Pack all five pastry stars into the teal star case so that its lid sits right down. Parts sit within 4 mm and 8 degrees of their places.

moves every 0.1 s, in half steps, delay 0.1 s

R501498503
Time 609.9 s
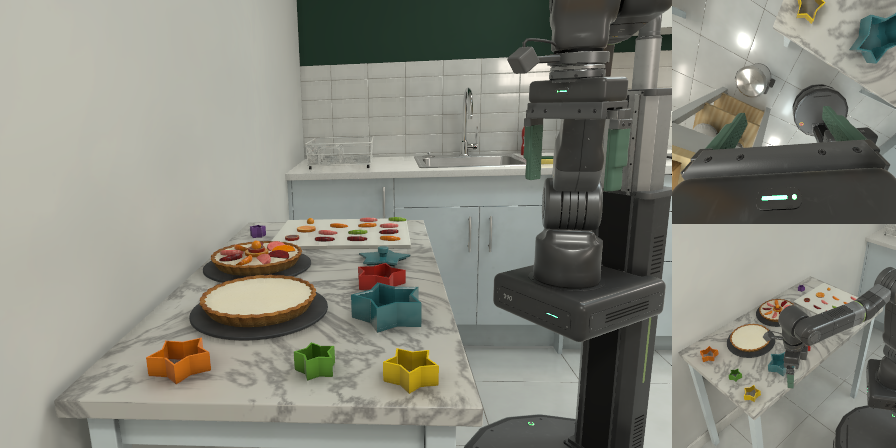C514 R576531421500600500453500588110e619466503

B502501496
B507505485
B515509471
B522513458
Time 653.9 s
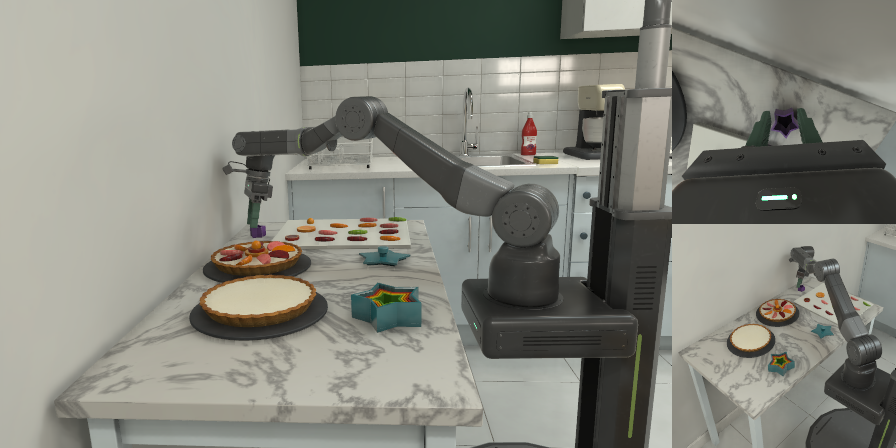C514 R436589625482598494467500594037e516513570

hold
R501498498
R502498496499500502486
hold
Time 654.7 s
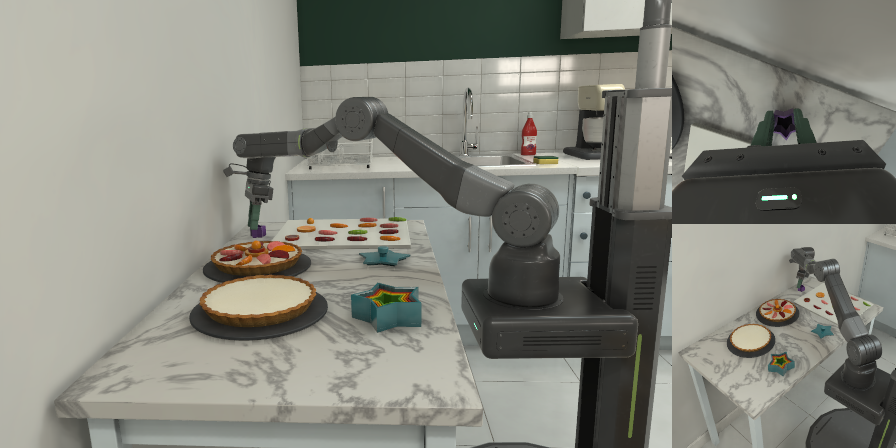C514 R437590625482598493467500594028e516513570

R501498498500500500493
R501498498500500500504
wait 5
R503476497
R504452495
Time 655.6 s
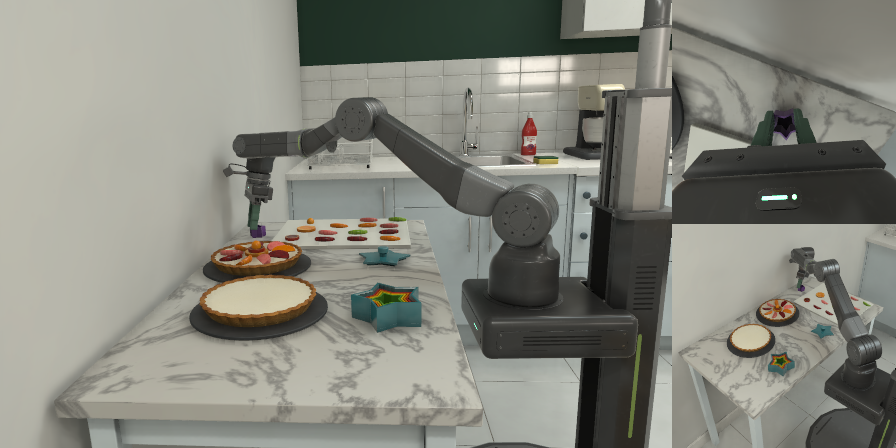C514 R436590625482598493467500594027e516513570

R508424486
R514412473500498500500
R527420449
R540444424500498500500
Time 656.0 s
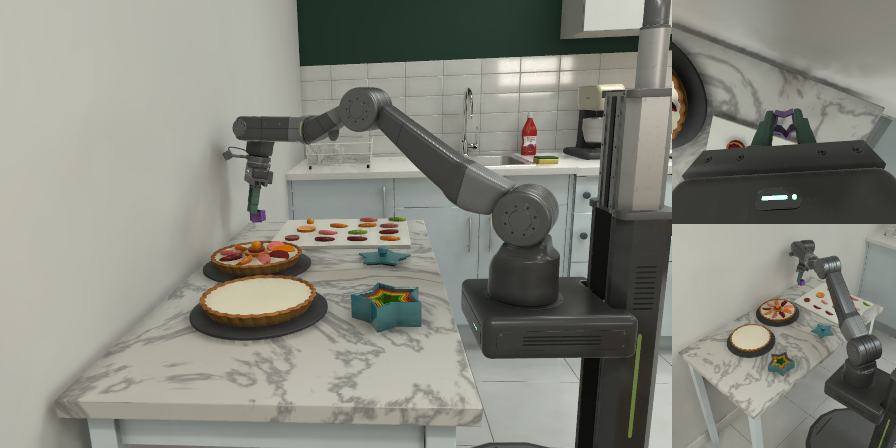C514 R438576623482598493466500594027e520506567

R547468409500496500500
R550486406
R551496405501498498500
R552498403500496500500
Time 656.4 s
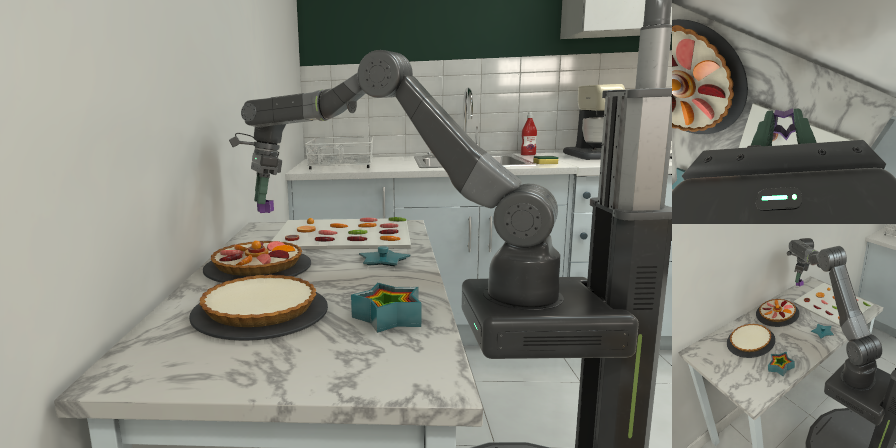C514 R447568604482598493464500593027e531487555

R550498402500496500500
R551498405498496499500
R551498405498496499500
R551498405500496500500
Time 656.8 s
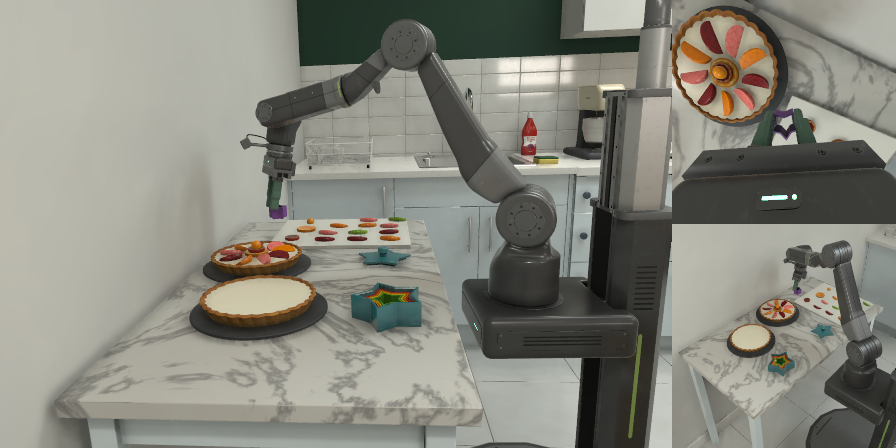C514 R458568583482598493462500592027e542474543

R549496404501496498500
R549498404499496497500
R551498405498496499500
R551498405499496502500
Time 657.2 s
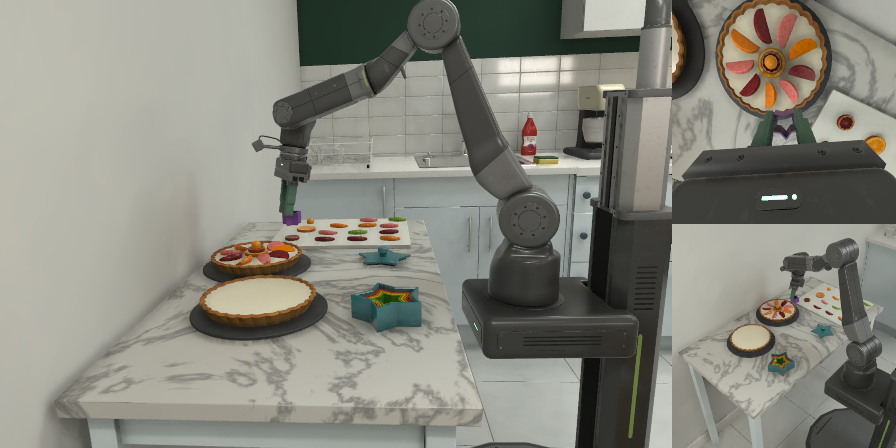C514 R469568562483598493459500591027e554466533

R551498405500496500500
R551498405498496499500
R551498405498496499500
R550498406500496500500
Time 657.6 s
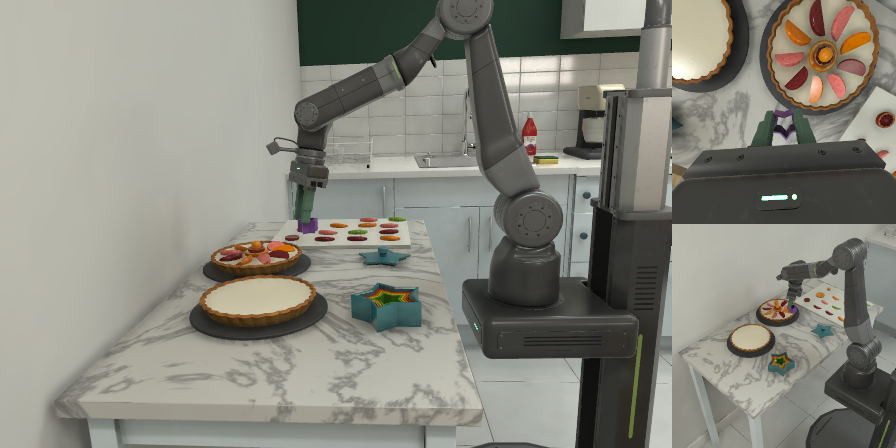C514 R480568541483598492456500590027e566461524

R549498406500496500500
R549500404498496499500
R551500405498496499500
R550498406498496499500
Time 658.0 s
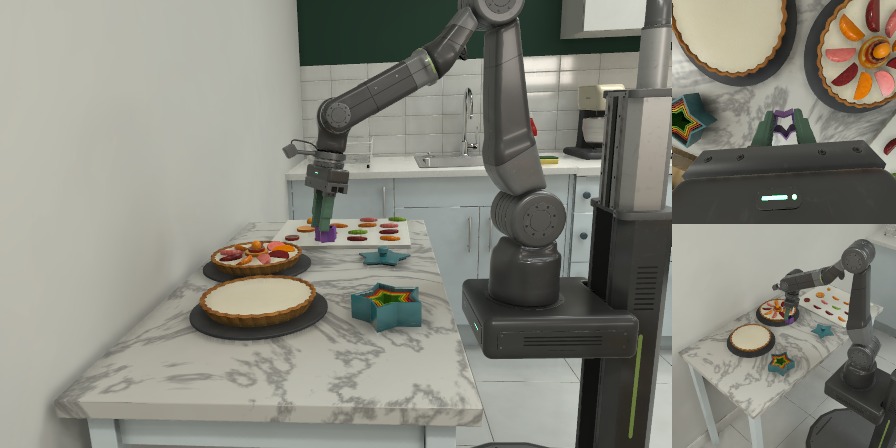C514 R491568520483598492454499589027e577458519

R550498406498496499500
R550500406500496500500
R549500406
R549498406498498499500
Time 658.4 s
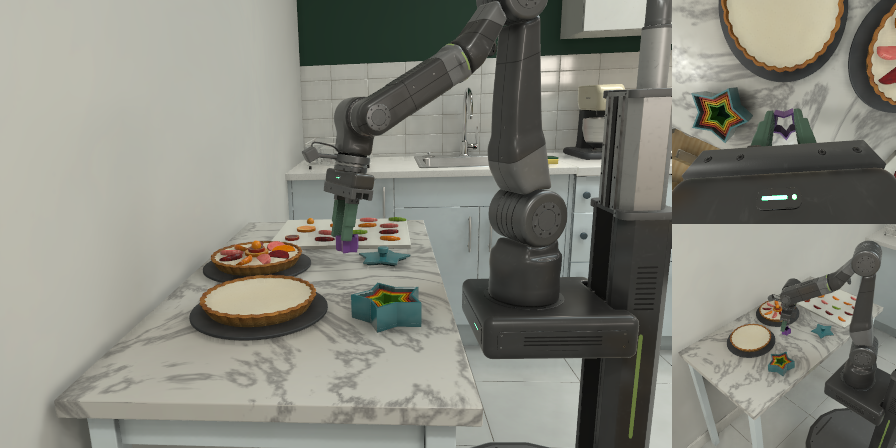C514 R502568499483598492451499587027e586457517

R549502406498496499500
R548506407
R543520418498498499500
R533536436498498499500
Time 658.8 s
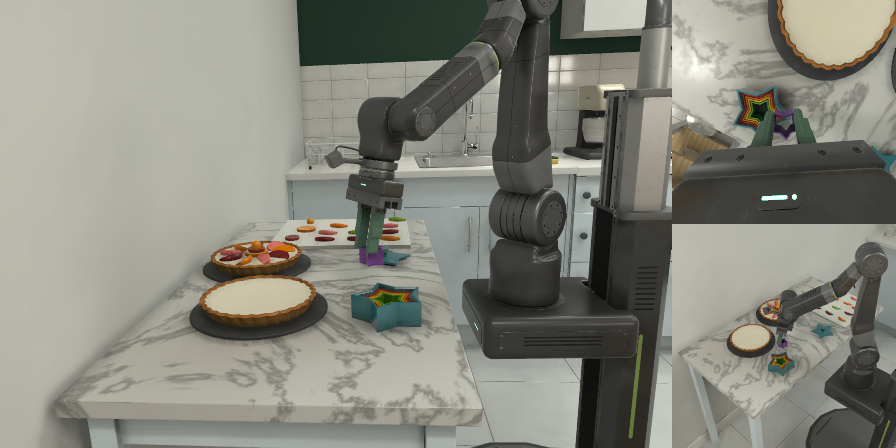C514 R513569478483598491450499587027e590456515

R519540462498498499500
R506532485
R502518496
hold
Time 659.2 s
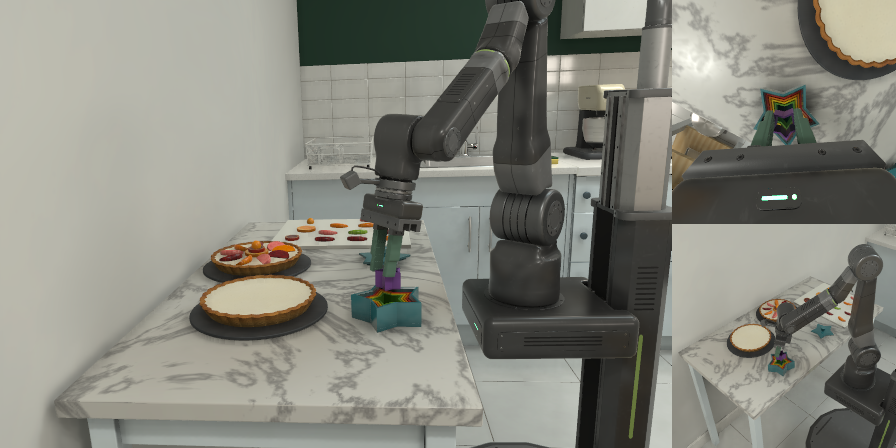C514 R518577468484598490449500586027e586457509

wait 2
R499498502
hold
R498500505
hold
